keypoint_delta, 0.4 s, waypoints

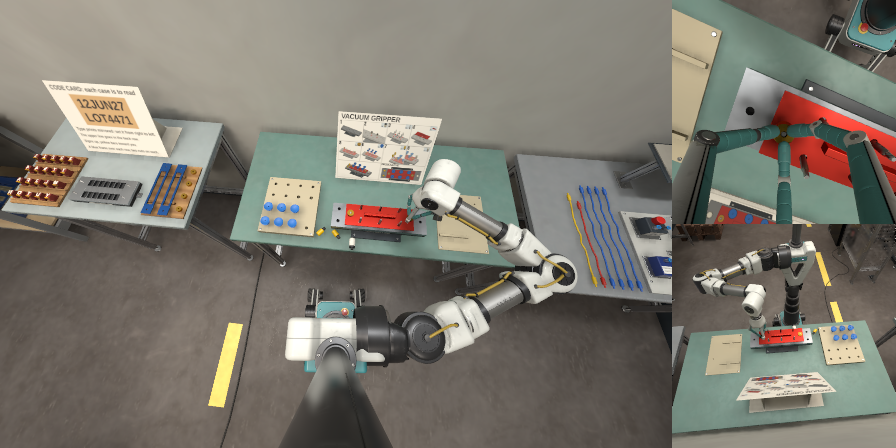R 300 835 355, 0 100 0, -98 0 22, 12, tips 0 -13 200, 11 5 199, -10 6 199. Base. Camera 957, 0 93 36, 100 0 0

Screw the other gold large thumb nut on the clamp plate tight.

R500505501479500470521500526t500500499i500506502m498500502
